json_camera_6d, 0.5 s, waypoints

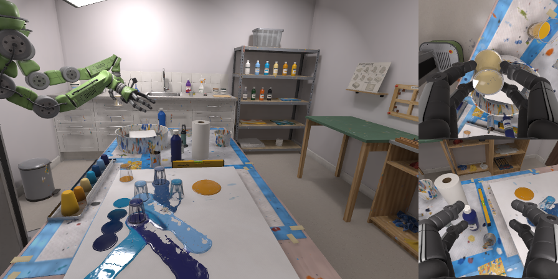R -321 -177 1202, 84 53 8, -10 29 -95, 72, tips 18 -44 147, 18 44 146, -18 44 147, -18 -44 146. L -664 -303 1655, -3 95 30, 82 -14 55, 34, tips 19 25 146, 18 -26 147, -18 -23 147, -18 23 146. Base. Camera 559, 3 -95 -31
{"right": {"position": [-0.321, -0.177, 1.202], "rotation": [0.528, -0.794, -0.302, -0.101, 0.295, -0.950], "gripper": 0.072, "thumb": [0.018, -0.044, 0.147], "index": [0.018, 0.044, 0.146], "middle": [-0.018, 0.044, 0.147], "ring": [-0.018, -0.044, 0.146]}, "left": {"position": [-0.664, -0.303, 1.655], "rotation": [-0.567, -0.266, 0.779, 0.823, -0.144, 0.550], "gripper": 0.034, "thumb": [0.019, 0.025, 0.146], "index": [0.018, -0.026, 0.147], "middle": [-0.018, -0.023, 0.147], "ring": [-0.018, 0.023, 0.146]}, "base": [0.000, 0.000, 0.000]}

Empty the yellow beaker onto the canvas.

{"right": {"position": [-0.320, -0.176, 1.201], "rotation": [0.530, -0.792, -0.304, -0.100, 0.298, -0.949], "gripper": 0.073, "thumb": [0.018, -0.044, 0.147], "index": [0.018, 0.044, 0.146], "middle": [-0.018, 0.044, 0.147], "ring": [-0.018, -0.043, 0.146]}, "left": {"position": [-0.662, -0.303, 1.653], "rotation": [-0.567, -0.270, 0.778, 0.823, -0.143, 0.550], "gripper": 0.019, "thumb": [0.019, 0.018, 0.144], "index": [0.019, -0.016, 0.144], "middle": [-0.017, -0.014, 0.144], "ring": [-0.017, 0.016, 0.144]}, "base": [-0.001, 0.042, 0.055]}
